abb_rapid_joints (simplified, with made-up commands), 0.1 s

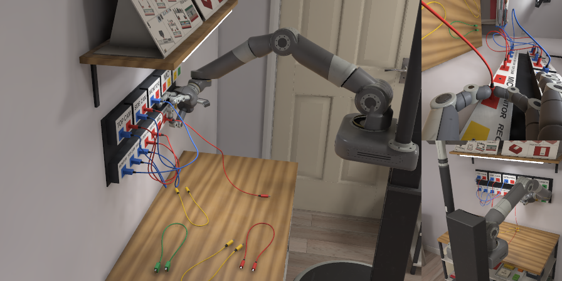R joints 7 59 8 66 -85 -88 82, 779 232 1098, 8 94 -33, -2 33 94, 3, tips 0 -13 157, 30 99 174, 0 13 160, -30 74 178. Torso joints 826. Base. Camera -8 1846 1852, 32 -85 -42, -93 -36 1
MoveAbsJ [6.7,58.8,7.8,65.9,-84.9,-87.9,81.6], v10, fine, tool0;
g_MoveTo 3.0;
Set_thumb [0.0,-13.3,157.1];
Set_index [30.3,99.4,174.3];
Set_middle [0.0,13.0,160.3];
Set_ring [-30.3,74.2,178.2];
Set_torso [825.8];
Set_base [0.0,0.0,0.0];

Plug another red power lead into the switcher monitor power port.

MoveAbsJ [6.8,58.5,7.8,66.4,-84.8,-87.7,81.1], v20, fine, tool0;
g_MoveTo 0.0;
Set_thumb [0.0,-13.9,157.1];
Set_index [30.3,99.9,174.3];
Set_ring [-30.3,74.3,178.1];
Set_base [-0.2,0.0,0.0];
